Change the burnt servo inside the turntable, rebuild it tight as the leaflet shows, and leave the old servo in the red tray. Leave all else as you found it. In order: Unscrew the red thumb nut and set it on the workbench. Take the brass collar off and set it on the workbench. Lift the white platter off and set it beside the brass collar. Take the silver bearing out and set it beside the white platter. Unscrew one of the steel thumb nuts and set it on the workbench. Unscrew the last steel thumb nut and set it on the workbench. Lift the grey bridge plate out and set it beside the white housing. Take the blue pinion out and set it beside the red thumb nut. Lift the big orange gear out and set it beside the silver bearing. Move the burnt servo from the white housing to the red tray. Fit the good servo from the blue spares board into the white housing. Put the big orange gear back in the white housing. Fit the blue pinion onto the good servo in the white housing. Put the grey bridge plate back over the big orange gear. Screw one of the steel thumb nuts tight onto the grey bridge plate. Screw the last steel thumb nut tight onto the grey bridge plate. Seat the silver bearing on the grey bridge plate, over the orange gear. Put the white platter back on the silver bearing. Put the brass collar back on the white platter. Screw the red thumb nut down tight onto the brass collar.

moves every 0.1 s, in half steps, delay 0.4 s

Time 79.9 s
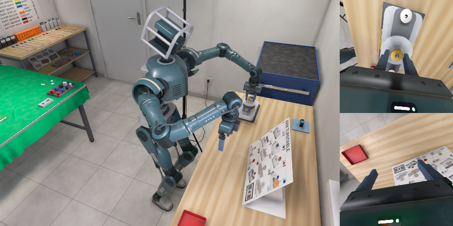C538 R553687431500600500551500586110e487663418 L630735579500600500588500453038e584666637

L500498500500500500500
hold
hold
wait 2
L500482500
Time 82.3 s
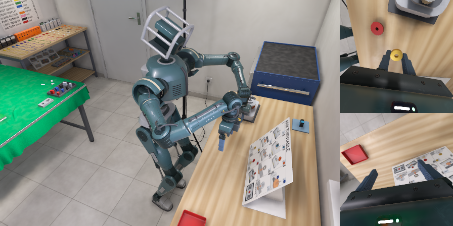C538 R553687431500600500551500586110e487663418 L600746534500600501588501453031e597672606

L499526497
L500518500
L500516500
L500508500
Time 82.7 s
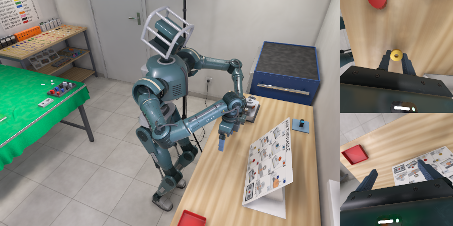C538 R553687431500600500551500586110e487663418 L592757523500600500588501453031e597680594

hold
hold
L500504500500500500526
L500502500
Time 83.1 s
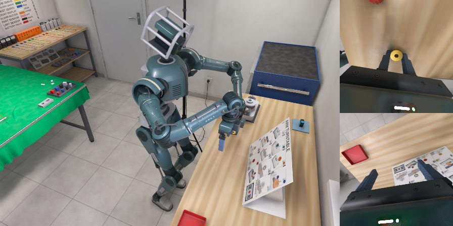C538 R553686431500600500551500586110e487663418 L592761523500600500588500453031e597681593

hold
hold
hold
hold
hold
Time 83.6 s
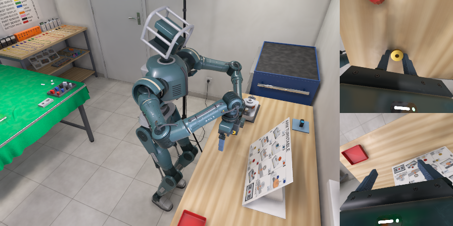C538 R553687431500600500551500586110e487663418 L592761523500600500588500453044e597681593

hold
L504482502
L508462506
L516442521
L526434542e503454548
L542442560e497458565
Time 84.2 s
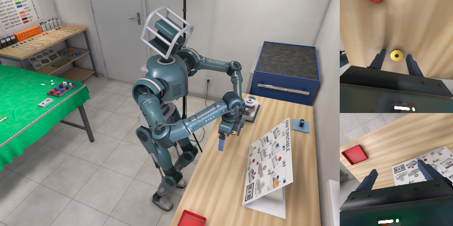C538 R553687431500600500551500586110e487663418 L592760523500600500588500453057e597680594

L551458574e489470577
L553466579
L554468582
L555468580
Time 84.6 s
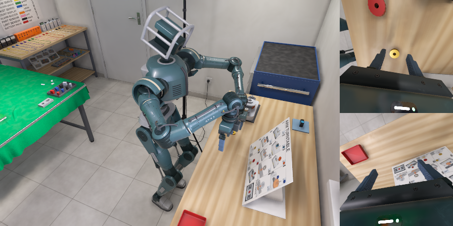C538 R553687431500600500551500586110e487663418 L597748529500600500588500453057e598672604

L556468581
L555470580
L555470583
L555468580
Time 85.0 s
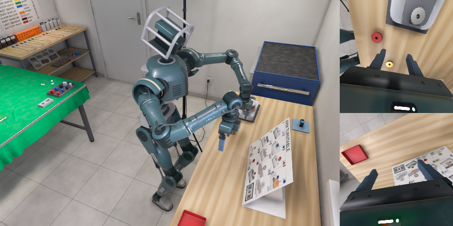C538 R553687431500600500551500586110e487663418 L608740547500600500588500453057e593668620

L555468578
L547474567
L537480556e488488521
L522494533
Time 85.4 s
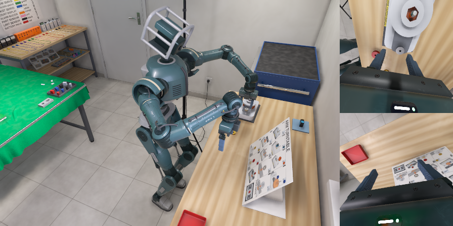C538 R553687431500600500551500586110e487663418 L620733564500600500588500453057e587666632

L509506513
L503510504
L502506501
hold
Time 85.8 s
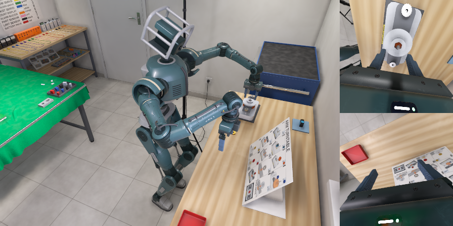C538 R553686431500600500551500586110e487663418 L630728578500600500588500453057e584664637

hold
hold
L500512500
L500524500
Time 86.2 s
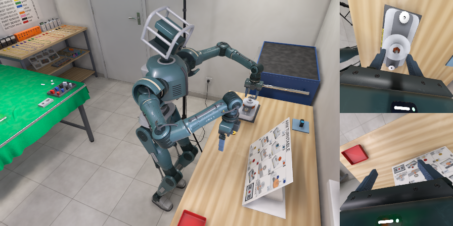C538 R553687431500600500551500586110e487663418 L630729579500600500588500453057e584664637

L500532500
L500534500
L499526502
L500518500
hold
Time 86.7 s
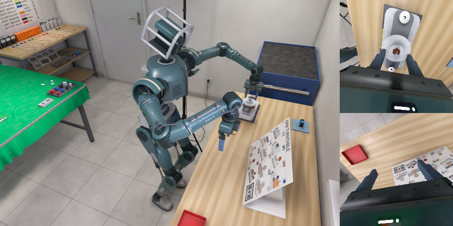C538 R553687431500600500551500586110e487663418 L630733579500600500588500453057e584665636

L500502500
hold
hold
L500500500500502500476
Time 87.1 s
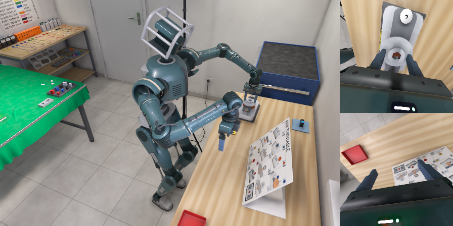C538 R553687431500600500551500586110e487663418 L630738579500600500588500453057e584666636

hold
hold
hold
hold
hold
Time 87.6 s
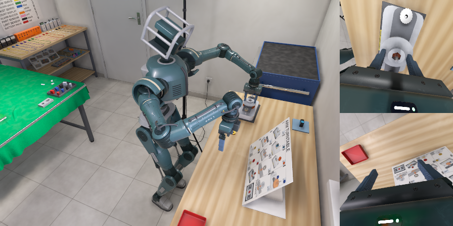C538 R553687431500600500551500586110e487663418 L630738579500600500588500453050e584667636

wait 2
L500484500
L500466500
L500454500
L498450495
L489458477
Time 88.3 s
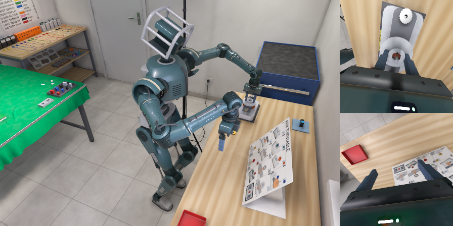C538 R553687431500600500551500586110e487663418 L630738579500600500588500453043e584667636

L476468453
Re501500498 L463486431e522490468
L455498414
L451504405
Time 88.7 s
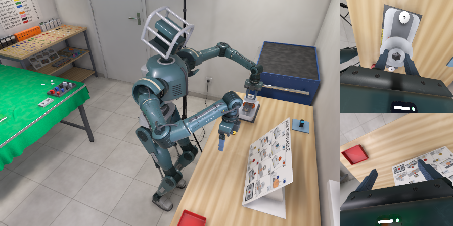C538 R553687431500600500551500586110e487663418 L630728578500600500588500453043e584664636

L451508405
L450510407
L452518410e528504433
L462546428e522514437
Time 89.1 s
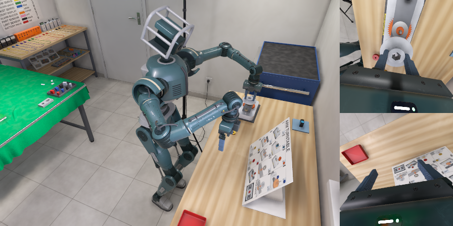C538 R553687431500600500551500586110e487663418 L622725562500600501588500453043e590663627

L472574448e515524452
L484590474
L495592491
L500578500
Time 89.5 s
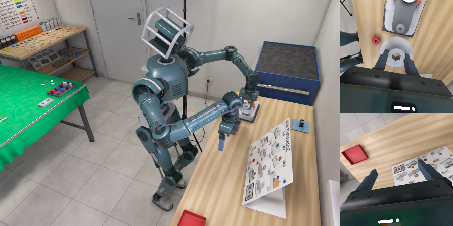C538 R553687431500600500551500586110e487663418 L612728544500600501588500453043e595664617

L499564502
L500544500
L502528501
L500520500
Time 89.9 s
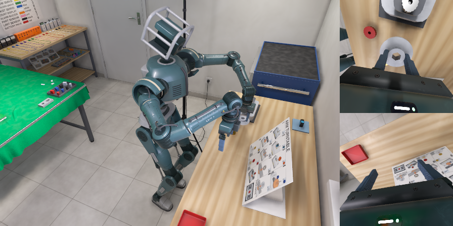C538 R553687431500600500551500586110e487664418 L608746537500600501588501453043e597671608

L499516502
hold
L499506502
hold
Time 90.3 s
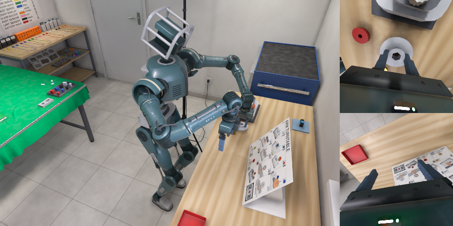C538 R553687431500600500551500586110e487664418 L608757537500600500588500453043e596677606

hold
L499504502500500500522
L499502502
L500500500
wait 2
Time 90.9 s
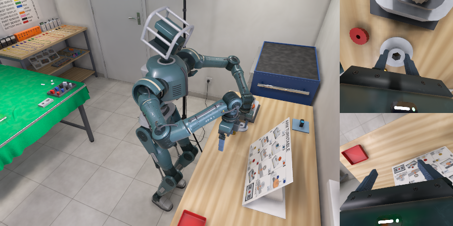C538 R553687431500600500551500586110e487664418 L608758537500600500588500453043e596677606

hold
hold
hold
L501482503
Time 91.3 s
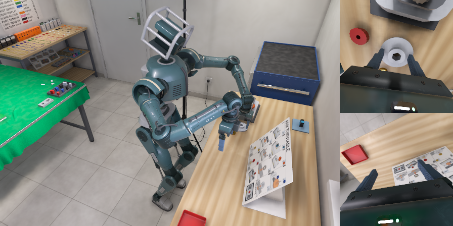C538 R553687431500600500551500586110e487664418 L608758537500600500588500453065e596677606

L505460507
L515440525
L525432545e491460551
L534442568
L541458580
L545466586
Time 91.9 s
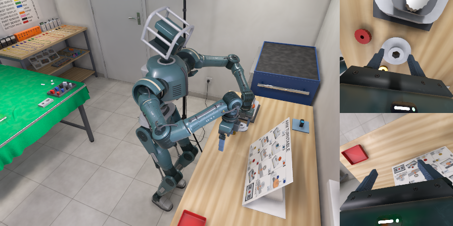C538 R553687431500600500551500586110e487664418 L610750539500600500588500453065e596674610

L547468587500498500500
L547468587
L546470584
L541472576
